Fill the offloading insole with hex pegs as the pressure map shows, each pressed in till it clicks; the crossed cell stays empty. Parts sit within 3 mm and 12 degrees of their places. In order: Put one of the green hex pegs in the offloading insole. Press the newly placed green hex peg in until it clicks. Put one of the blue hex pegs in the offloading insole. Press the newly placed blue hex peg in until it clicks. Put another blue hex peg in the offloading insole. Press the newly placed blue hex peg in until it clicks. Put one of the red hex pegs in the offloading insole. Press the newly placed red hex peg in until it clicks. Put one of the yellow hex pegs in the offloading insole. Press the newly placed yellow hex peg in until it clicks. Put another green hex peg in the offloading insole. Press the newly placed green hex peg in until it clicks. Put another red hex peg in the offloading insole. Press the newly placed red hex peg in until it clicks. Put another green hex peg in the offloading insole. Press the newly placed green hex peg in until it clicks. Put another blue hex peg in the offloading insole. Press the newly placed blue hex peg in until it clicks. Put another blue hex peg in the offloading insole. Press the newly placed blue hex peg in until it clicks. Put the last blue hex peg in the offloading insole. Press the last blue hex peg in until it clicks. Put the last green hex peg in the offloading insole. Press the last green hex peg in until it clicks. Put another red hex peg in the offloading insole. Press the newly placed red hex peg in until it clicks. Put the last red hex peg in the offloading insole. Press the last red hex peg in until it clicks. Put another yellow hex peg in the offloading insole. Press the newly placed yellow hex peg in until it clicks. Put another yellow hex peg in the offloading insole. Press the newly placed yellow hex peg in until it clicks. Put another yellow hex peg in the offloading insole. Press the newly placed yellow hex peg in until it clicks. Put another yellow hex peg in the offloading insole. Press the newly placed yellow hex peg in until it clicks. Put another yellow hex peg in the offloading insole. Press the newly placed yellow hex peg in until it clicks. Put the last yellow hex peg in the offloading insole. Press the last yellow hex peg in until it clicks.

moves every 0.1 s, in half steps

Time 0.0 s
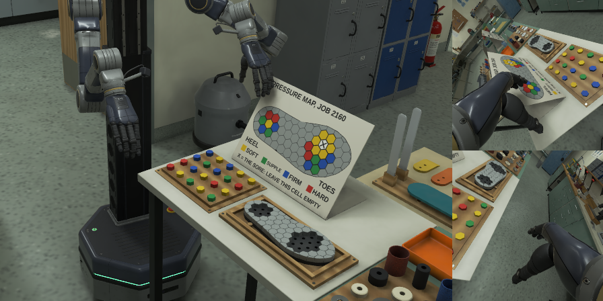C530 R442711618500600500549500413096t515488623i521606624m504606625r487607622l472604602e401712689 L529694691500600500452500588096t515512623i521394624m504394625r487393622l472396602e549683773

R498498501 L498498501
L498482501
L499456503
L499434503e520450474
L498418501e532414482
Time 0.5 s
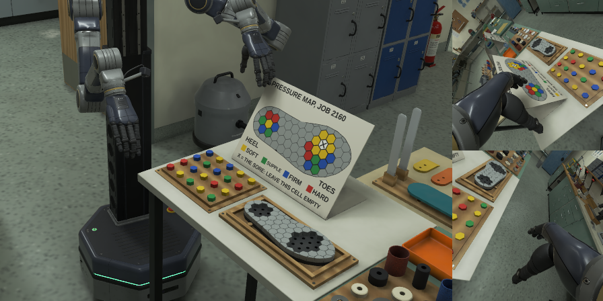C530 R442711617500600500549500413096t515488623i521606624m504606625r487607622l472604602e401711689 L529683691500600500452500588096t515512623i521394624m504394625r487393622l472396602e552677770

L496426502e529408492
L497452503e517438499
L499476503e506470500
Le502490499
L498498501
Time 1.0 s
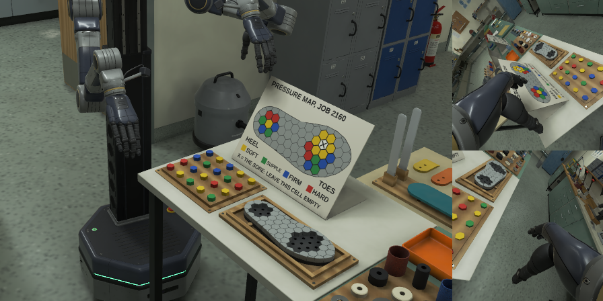C530 R442711617500600500549500413096t515488623i521606624m504606625r487607622l472604602e401711689 L529674691500600500452500588096t515512623i521394624m504394625r487393622l472396602e556662769

R499500503
hold
hold
hold
L497498503
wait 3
B500499501
B500495505
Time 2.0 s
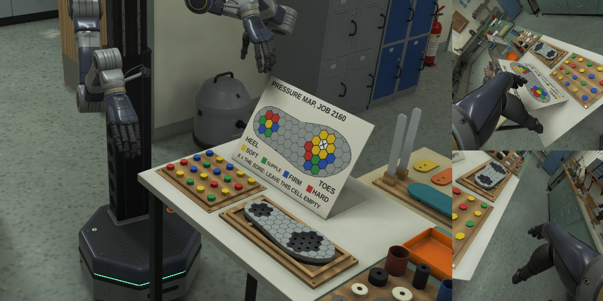C530 R442711618500600500549500413096t515488623i521606624m504606625r487607622l472604602e401712689 L529674691500600500452500588096t515512623i521394624m504394625r487393622l472396602e556662769

B501490511
B501485516
B501481520
B502476525
B503471530
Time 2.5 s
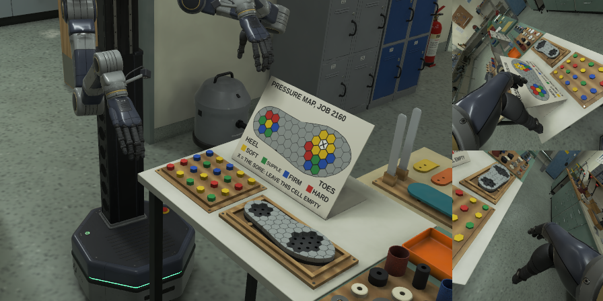C530 R445711614500600500554500416096t515488623i521606624m504606625r487607622l472604602e399712682 L526674693500600500446500584096t515512623i521394624m504394625r487393622l472396602e548662773

B503467535
B503463539
B504459544
B504455548
B505452552
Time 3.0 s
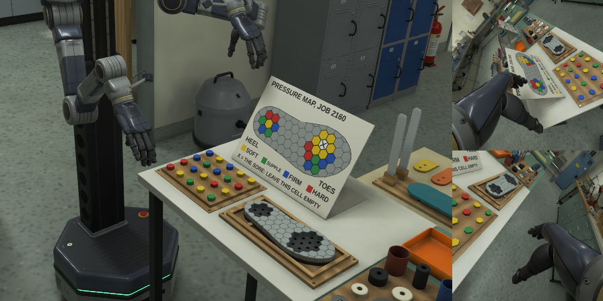C530 R452711606500600500567500426096t515488623i521606624m504606625r487607622l472604602e396712666 L520674697500600500433500574096t515512623i521394624m504394625r487393622l472396602e529662779

B505448555
B506445558
B506442562
B507439565
B507437567
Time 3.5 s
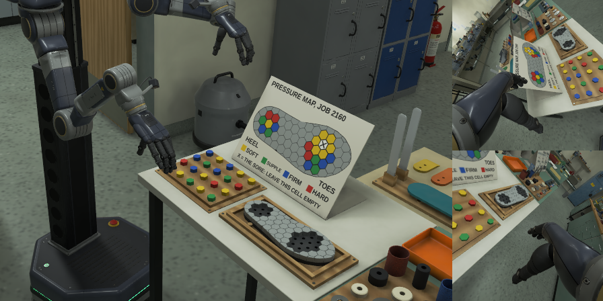C530 R465711596500600500583500444096t515488623i521606624m504606625r487607622l472604602e396712642 L510674701500600500418500557096t515512623i521394624m504394625r487393622l472396602e499662783

B508435569
B508433571
B508431573
B508430575
B509430576
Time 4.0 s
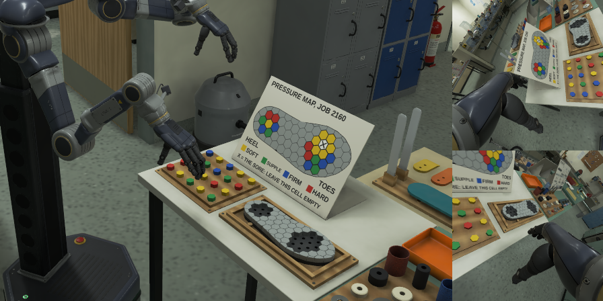C530 R482711589500600500595500469096t515488623i521606624m504606625r487607622l472604602e404712614 L496674702500600500405500532096t515512623i521394624m504394625r487393622l472396602e464662778

B509429576
B509428576
B509429576
B509430575
B508430574
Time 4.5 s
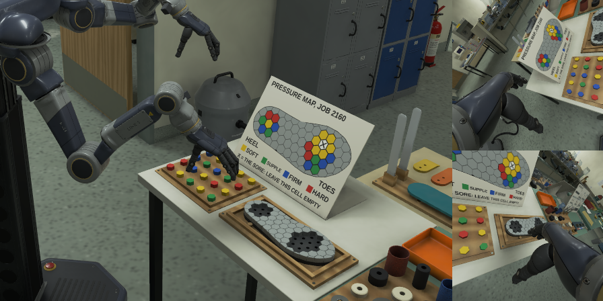C530 R503711587500600500600500498096t515488623i521606624m504606625r487607622l472604602e421712588 L483673699500600500400500502096t515512623i521394624m504394625r487393622l472396602e430662762

B508431574
B508432573
B508434570
B508436568
B507438566
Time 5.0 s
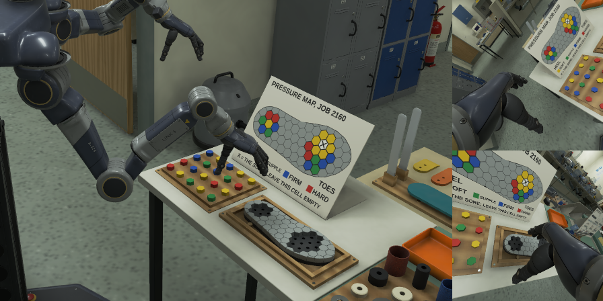C530 R522711590500600500597500526096t515488623i521606624m504606625r487607622l472604602e442712568 L472673693500600500403500475096t515512623i521394624m504394625r487393622l472396602e403662739

B507441563
B506444560
B505447557
B505450553
B505453549
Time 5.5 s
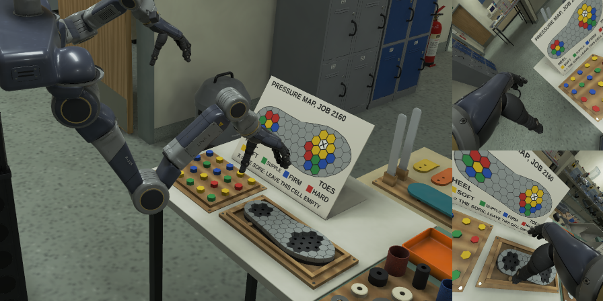C530 R536711598500600500588500547096t515488623i521606624m504606625r487607622l472604602e464712558 L464673686500600500412500453096t515512623i521394624m504394625r487393622l472396602e387662715

B504457545
B503461541
B503466537
B503470533
B502474528
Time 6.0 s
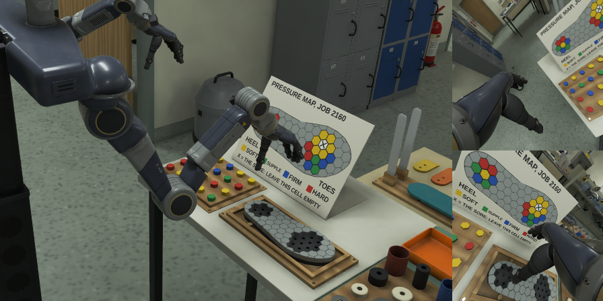C530 R545711604500600500580500560096t515488623i521606624m504606625r487607622l472604602e479712554 L460673680500600500420500440096t515512623i521394624m504394625r487393622l472396602e379662697

B501479523
B501483517
B501488512
B501493508
hold
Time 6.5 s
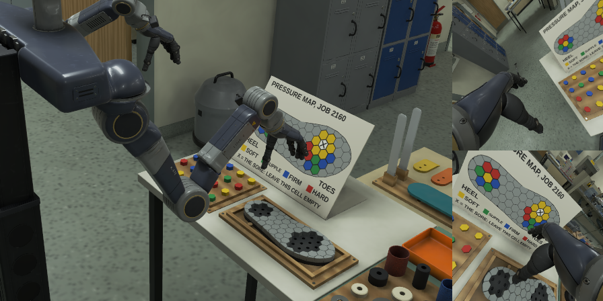C530 R548711607500600500576500565096t515488623i521606624m504606625r487607622l472604602e486712553 L458673677500600500424500435096t515512623i521394624m504394625r487393622l472396602e377662689

hold
hold
hold
hold
hold
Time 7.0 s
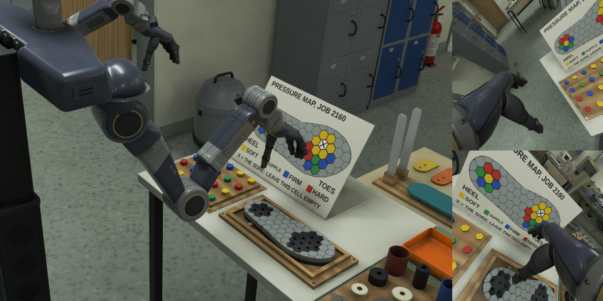C530 R548711607500600500576500565096t515488623i521606624m504606625r487607622l472604602e486712553 L458674678500600500424500435096t515512623i521394624m504394625r487393622l472396602e376662689

hold
hold
hold
Rm500498500
Ri498500500m500481499r500489501l500498501
Ri496500500m500456485r500458494l502476507
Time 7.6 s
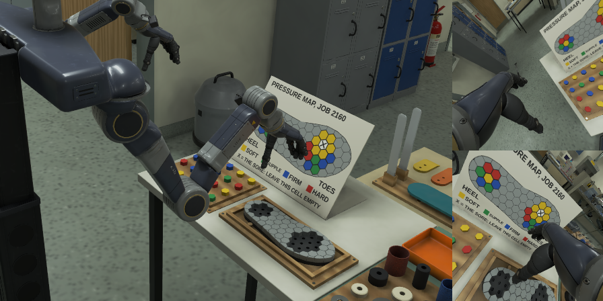C530 R548711607500600500576500565096t515488623i520606624m504593625r487599622l472602603e486712553 L458674678500600500424500435096t515512623i521394624m504394625r487393622l472396602e377662689

Ri495500500m502445462r502437467l506446496
Rm502460457r503450448l507440468
Ri498500500m502483470l505463455
Rl501489465
Rm500499494l500500486
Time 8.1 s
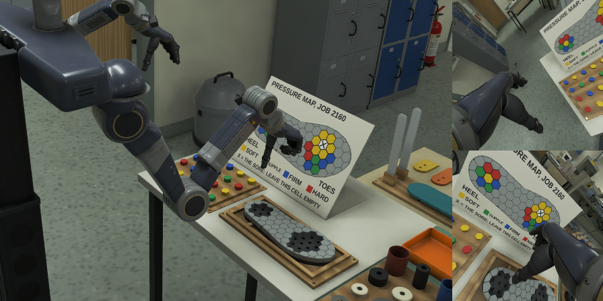C530 R548711607500600500576500565071t515488623i515605624m506543579r490539571l478538564e486712553 L458674678500600500424500435096t515512623i521394624m504394625r487393622l472396602e377662689

Rt500501500i500499500m500500495r500501495l500501494
R493508503500498500500t500509501i500491501 L497498499
R484524509500496500500t500514501i500488501 L494498502
R472532521500494500500t500514499i500485495 L492500506
R457534533500490500500t500512493i500486489 L489500509
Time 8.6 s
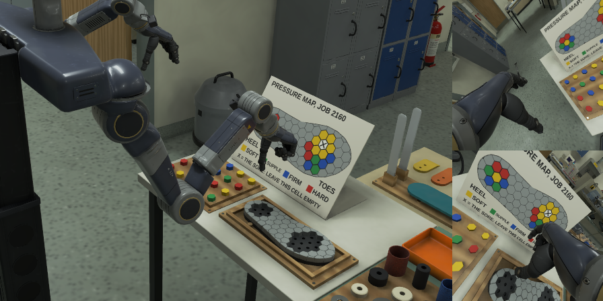C530 R543716611500600500573500568047t515503623i515588622m506543574r490540566l479539560e483714552 L457674679500600500424500435096t515512623i521394624m504394625r487393622l472396602e375663689

R442534544500486500500t500513485i500486483 L486498513
R435534551502484499500t501510485i501489488 L483498516
R431536553502484499500t501511489i501491494 L481498517
R429536554500484500500t500504495i500498499 L481498517
R435536551500484500500t500503498i500498500 L485498515
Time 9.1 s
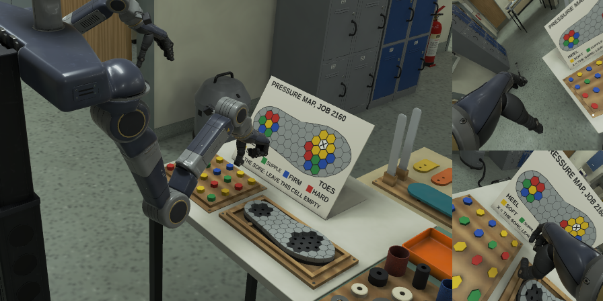C530 R525726626500600500562500578025t516519606i516574608m506543574r490540566l479539560e474717551 L453673684500600500424500435096t515512623i521394624m504394625r487393622l472396602e370664688

R441540546500484500500 L487500514
R451534538500488500500t500504499i501494498m500500499r500500498l500500499 L488500512
R462520529503490501500t500503500i500499500m501500500r500500499l501500500 L490498506
R473510518503492501500t500504500i500496499m500500499l500500499 L493498503
R484502509t501507499i501493498m500500497r500500497l500500498 L496498502
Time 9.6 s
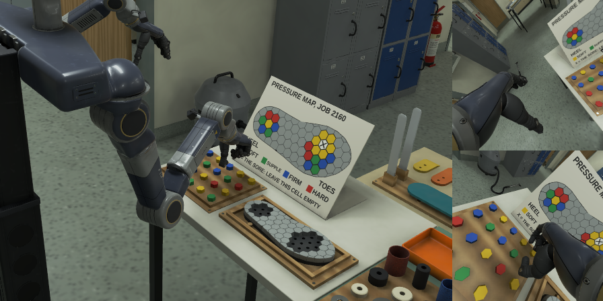C530 R514733635500600500554500584018t516523606i517569607m506543573r490540565l479539559e470718551 L450674687500600500424500435096t515512623i521394624m504394625r487393622l472396602e367666687

R493500503t501500500i500502500m500500501r500500501l500500501
R497498499500500500500l500500501
Rt500496501m500500502
hold
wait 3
R500498496 L500498496
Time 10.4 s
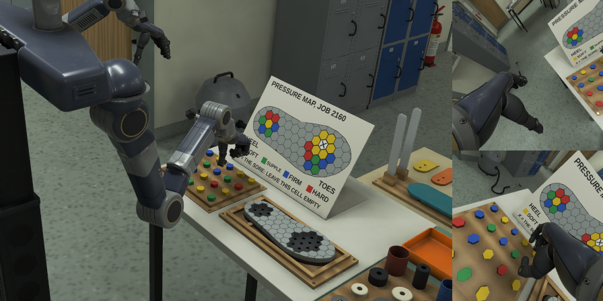C530 R514733635500600500554500584021t517522606i517572607m506543574r490540566l478539560e470718551 L450674687500600500424500435096t515512623i521394624m504394625r487393622l472396602e367666687

hold
hold
R498502496
R499516498
R500532500
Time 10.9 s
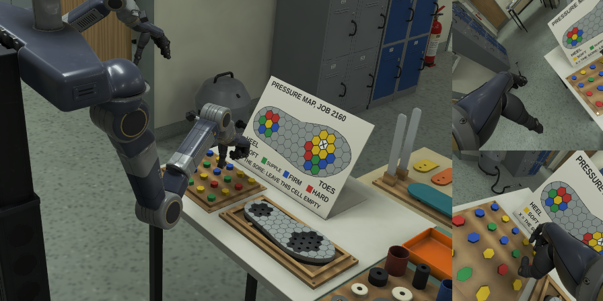C530 R514736635500600500554500584021t517522606i517572607m506543574r490540566l478539560e470719551 L450673687500600500424500435096t515512623i521394624m504394625r487393622l472396602e367666687

R500540500
R499540498500502500500
R499540498
R499536498
R499522498
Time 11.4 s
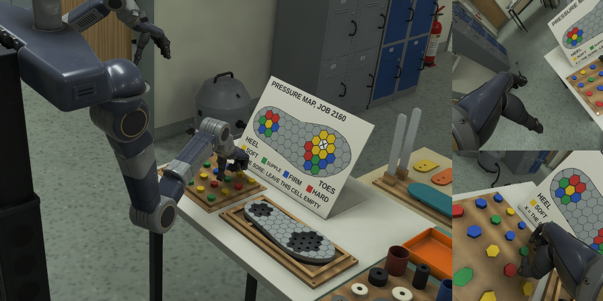C530 R514746636500600500555500584021t517522606i517572607m506543574r490540566l478539560e467720548 L450673687500600500424500435096t515512623i521394624m504394625r487393622l472396602e367666687

hold
hold
hold
R501508497t500505500i500496501
R501514497
R499510498i500495500
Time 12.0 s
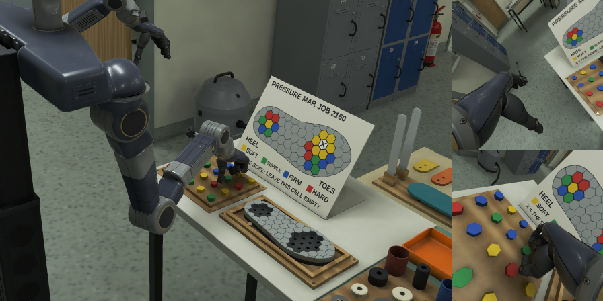C530 R514748636500600500555500584016t517525606i517569608m506543574r490540566l478539560e466720548 L450673687500600500424500435096t515512623i521394624m504394625r487393622l472396602e367666687

Ri501495500
Ri501495500
Rt501502500i501495500
Rt500503500i500495500
Rt500504500i500495500
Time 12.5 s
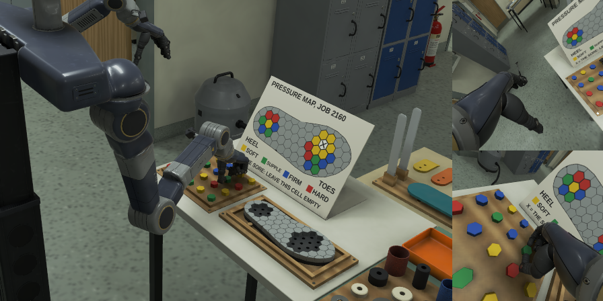C530 R514749636500600500555500584009t517528607i518562608m506543574r490540566l478539560e466720547 L450673687500600500424500435096t515512623i521394624m504394625r487393622l472396602e367666687

Rt500500499i500499500
R500500496500502500500t501503498i501496497m500500499r500500499l501500499
Rm500500497r500500498l501500498
Rt500504499i501495498r500500497
R499500498t500504498i501493497m500500497r500500497l500500498
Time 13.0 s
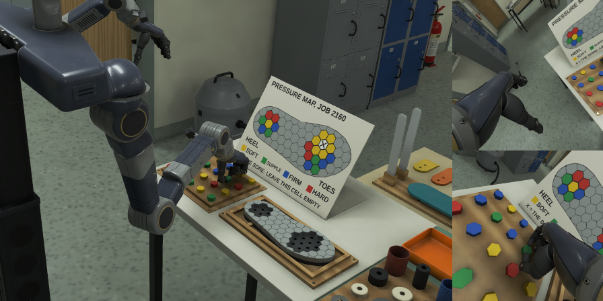C530 R514749635500600500555500583008t518530606i518562608m506543572r490540564l479539558e466720547 L450673687500600500424500435096t515512623i521394624m504394625r487393622l472396602e367666687

Rm500500497l500500498
Rt499505498i501492496r500501498l500501498
Rt500506498i502491496m500500498r500501498l500501498
hold
Rt500507497i502490495m500501498r500501498l500501498
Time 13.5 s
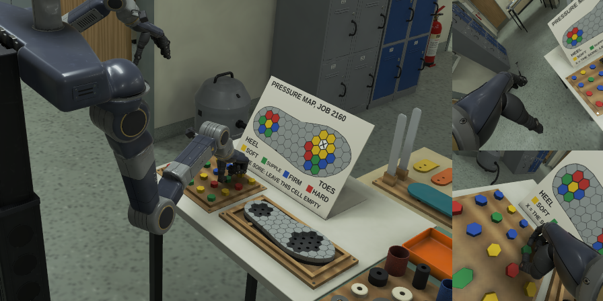C530 R514749636500600500555500583008t518530607i518562608m506543568r490541561l479540555e466720547 L450673687500600500424500435096t515512623i521394624m504394625r487393622l472396602e367666687

hold
Rt500508496i501489494m500501498r499501498
hold
R499500498t500510495i502488493m500500498r500501498l500500498
R499492498
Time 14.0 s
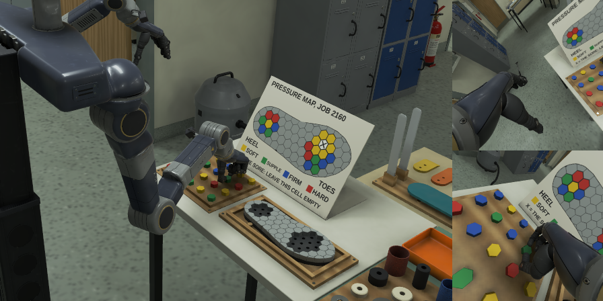C530 R514749636500600500555500583008t518530607i518562608m506545566r490542558l478541553e466720548 L450673687500600500424500435096t515512623i521394624m504394625r487393622l472396602e367666687

R499480498t501511495i503487493m500500498r500501498
R501468497
R500464496
R505470485500498500500
R511478469500496500500
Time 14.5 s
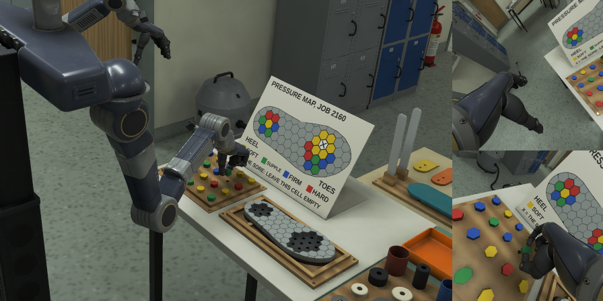C530 R514741635500600500555500584008t518530607i520562608m506545564r490543557l478541552e467720549 L450673687500600500424500435096t515512623i521394624m504394625r487393622l472396602e367666687

R521480448502494499500
R531482429502490499500
R537490413502488499500
R540496403500488500500
R542498398500488500500
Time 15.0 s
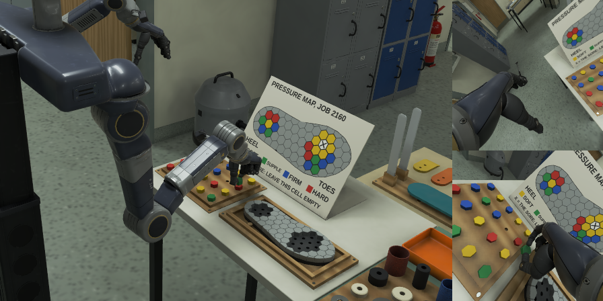C530 R523738614501600501547499588008t518530607i520561608m506545564r490543557l478541552e463721542 L450673687500600500424500435096t515512623i521394624m504394625r487393622l472396602e367666687

R542500400502486499500
R539504408502488499500
R535506418500490500500
R527508435500492500500
R520506450500492500500
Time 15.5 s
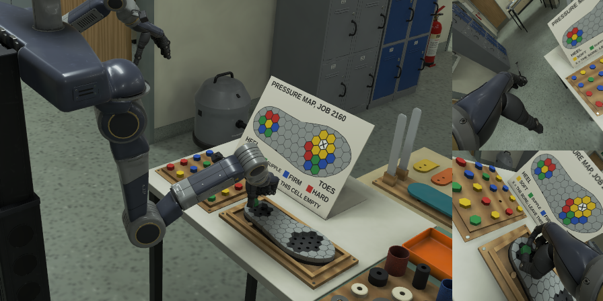C530 R533739591501600503537497593008t518530607i520561608m506545564r490543557l478541552e462722539 L450673687500600500424500435096t515512623i521394624m504394625r487393622l472396602e367666687

R512506467
R507504482
R503502492
hold
hold
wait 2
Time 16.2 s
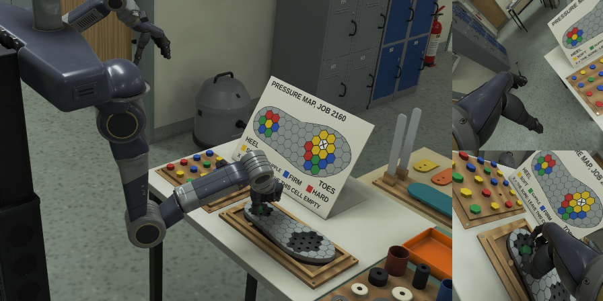C530 R535740586501600502535497593008t518530607i520561608m506545564r490543557l478541552e463722538 L450673687500600500424500435096t515512623i521394624m504394625r487393622l472396602e367666687

hold
hold
R500506500498506501500
R503514501496510500500
R502518499496508500500t501512493i501488494m500501499r500500499l500501499
R499516498
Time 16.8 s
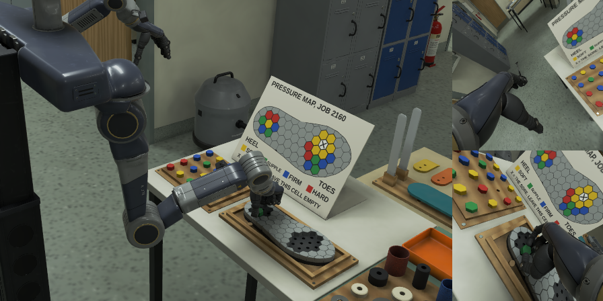C530 R536743586501600500540500591008t518530607i520562609m506545563r490543556l478542551e462722538 L450673687500600500424500435096t515512623i521394624m504394625r487393622l472396602e367666687

R497512497
R497510497
hold
hold
hold
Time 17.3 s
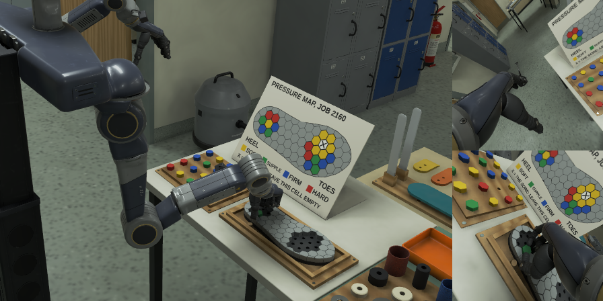C530 R535745586501600500540500591008t518530607i520562609m506546563r490543556l478542551e460722538 L450673687500600500424500435096t515512623i521394624m504394625r487393622l472396602e367666687

Rt500506497i500493497
R499500498t500500501i500499500
Rt500498500i500501500
R501498497t500497501i500503500
R500490496t500496500i500505500
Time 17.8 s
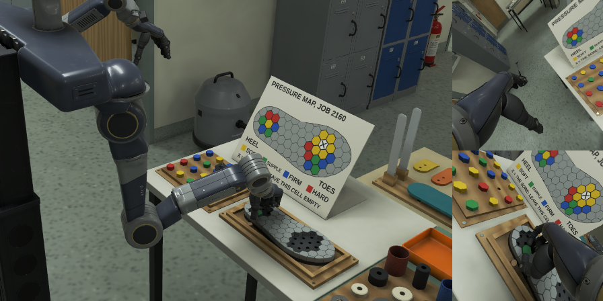C530 R536744586501600500540500592012t518528608i519564609m506546563r490543556l478542551e461722538 L450673687500600500424500435096t515512623i521394624m504394625r487393622l472396602e367666687

R496484491t499492500i499509499m500499503r500499502l500499501
R491488480501500502500t499494500i498508499m500499506r500497503l501497503
R489496470t499497499i498505499r500498506l500499504
R491504473m500500506r500499504l501499503
R494510485i499500500m500499505r500500503l501499506
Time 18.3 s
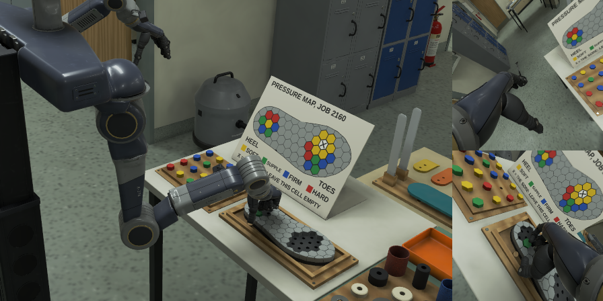C530 R534743581500600500540500591022t517522607i517572608m506544570r490540561l478540555e459722537 L450673687500600500424500435096t515512623i521394624m504394625r487393622l472396602e367666687

R497518493m500499505r500500502
R498524496r500500502
R498528496r500500502
R498530494r500500502
R498526494r500500502
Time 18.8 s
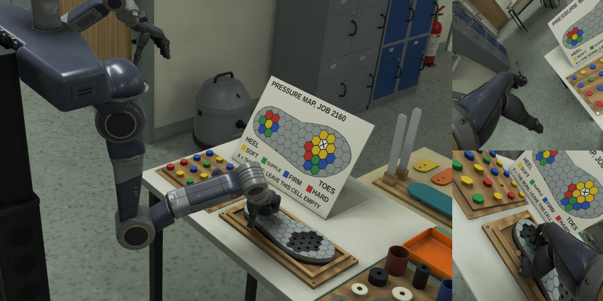C530 R534746581501600502540498591020t517522606i517571605m506543574r490540565l479539559e457722537 L450673687500600500424500435096t515512623i521394624m504394625r487393622l472396602e367666687

Ri499501504
hold
Ri499502505
R497516493i499503506
R497498493
R496480495i499503506
R492476508
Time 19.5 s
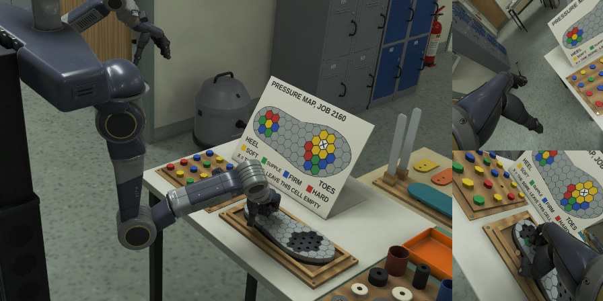C530 R533744581500600501540499591021t517522606i516573610m506543574r490540566l479539559e458723537 L450674687500600500424500435096t515512623i521394624m504394625r487393622l472396602e367666687

R489478524498498501500i499500500
R479482543500494500500i501499497
R472484562500492500500i501498497
R466490575500492500500
R462496585500492500500
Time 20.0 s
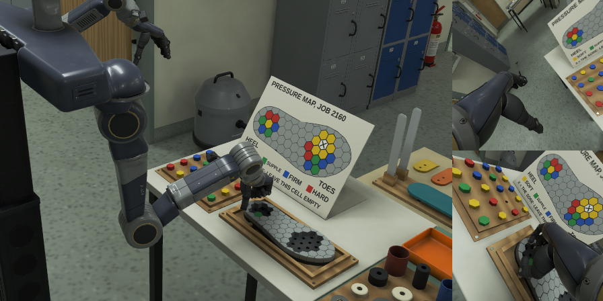C530 R527740595500600500535500593021t517522606i517572608m506543574r490540566l479539559e460722538 L450673687500600500424500435096t515512623i521394624m504394625r487393622l472396602e367666687

R461500588500490500500
R461500588502490499500
R458500587502492499500
R459498589502492499500
R461498588500490500500
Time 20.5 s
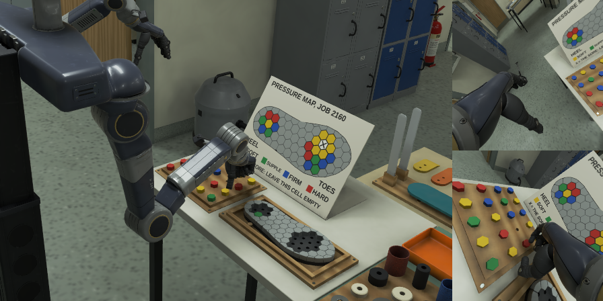C530 R517740621500600500527500596021t517522606i517572608m506543574r490540566l479539559e465721543 L450673687500600500424500435096t515512623i521394624m504394625r487393622l472396602e367666687

R460500586500490500500
R463510578502492499500
R469518570502492499500
R474520557502494499500
R480518541503496501500
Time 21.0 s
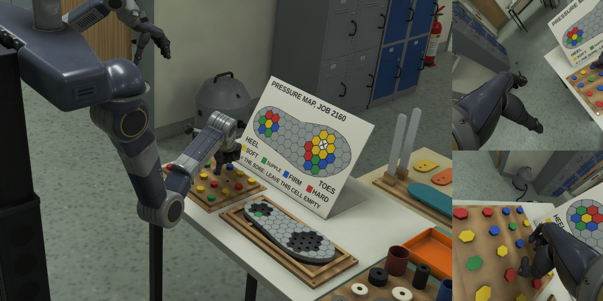C530 R507744642500600499519501598021t517522606i517572608m506543574r490540566l479539559e471718552 L450673687500600500424500435096t515512623i521394624m504394625r487393622l472396602e367666687

R489516524
R494512511502498499500
R497506503
hold
hold
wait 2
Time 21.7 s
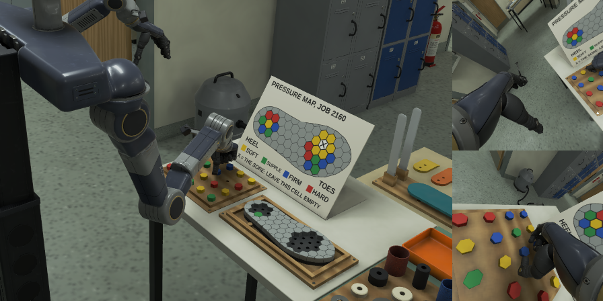C530 R506746646500600500518500598021t517522606i517572608m506543574r490540566l479539559e471718553 L450673687500600500424500435096t515512623i521394624m504394625r487393622l472396602e367666687

hold
R500500496
hold
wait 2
R501508497t500505500i500495500
R501516497
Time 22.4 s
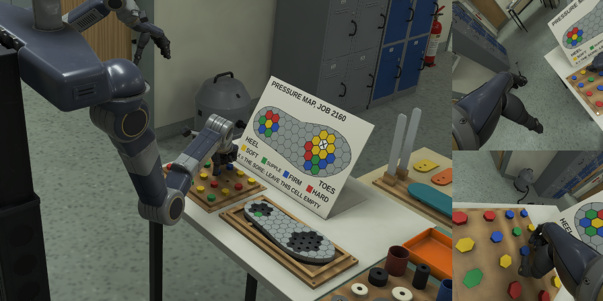C530 R506748646500600500518500598017t517524607i517569608m506543574r490540566l479539559e471718553 L450673687500600500424500435096t515512623i521394624m504394625r487393622l472396602e367666687

R499512498i500495500
R499502498t500502500i501495500
Ri501495500
Rt501502500i501495500
Rt500503500i500495500
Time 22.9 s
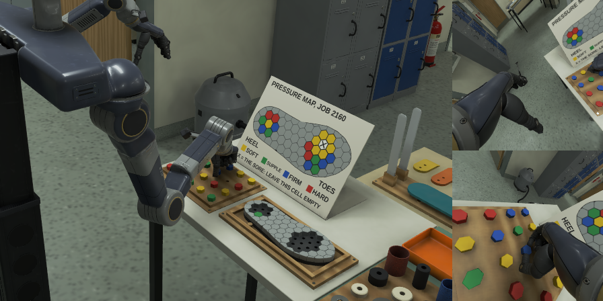C530 R506749646500600500518500598010t517528607i518562608m506543574r490540566l479539559e471718553 L450673687500600500424500435096t515512623i521394624m504394625r487393622l472396602e367666687

Rt500504500i500495500
Rt500502499i500497498
Rt501506497i502493496m500500497r500500498l500501498
Rt501511495i502489493r500500497l501500497
Rm500500497r500500497l501500497
Rt501512494i503486493m500500497r500500497l501500497
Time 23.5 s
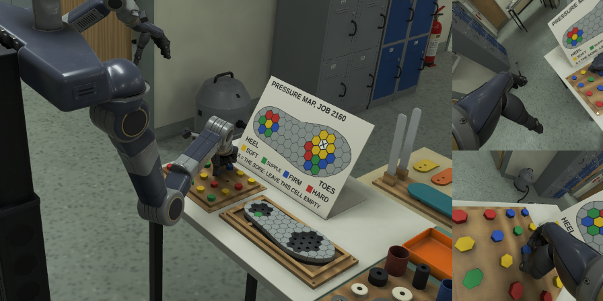C530 R506749646500600500518500598008t518529607i518561608m507543571r490540563l479539557e471718553 L450673687500600500424500435096t515512623i521394624m504394625r487393622l472396602e367666687

Rm500500497r500500497
Rm500500497r500500497l500500498
R499490498m500500497r500500497l500500498
R499480498
R499468498m500500497r500501498l500501498
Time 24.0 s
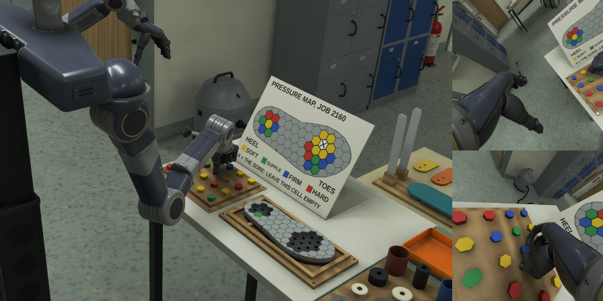C530 R506747646500600500518500598007t518530607i522561609m507544567r491540559l479539553e471718553 L450673687500600500424500435096t515512623i521394624m504394625r487393622l472396602e367666687

R498464496
R505470485
R512478471500502500500i499486492m500501498r499501499l500501499
R521480452500504500500
R529482436500506500500
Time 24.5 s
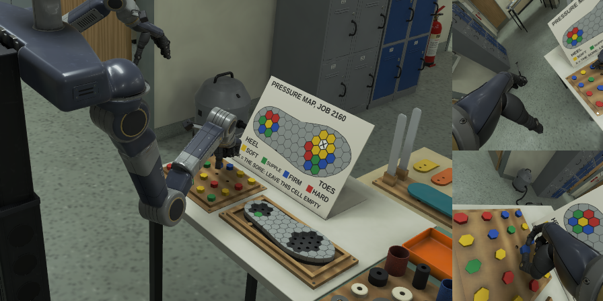C530 R509739640500600500519500598008t518530607i521561609m507544563r490541557l478541552e471718552 L450673687500600500424500435096t515512623i521394624m504394625r487393622l472396602e367666687

R538490421502508499500r500501499l500501499
R541498411502508499500
R544500408500508500500
R544498408500508500500
R542500409500508500500
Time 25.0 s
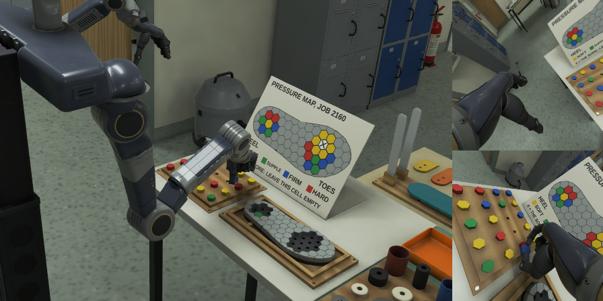C530 R520738617501600502527498596008t518530607i521561609m507545563r490542556l478542551e465721543 L450673687500600500424500435096t515512623i521394624m504394625r487393622l472396602e367666687

R542500409499508498500
R539502416499508498500
R534506425500508500500
R527508441500506500500
R520506455500504500500
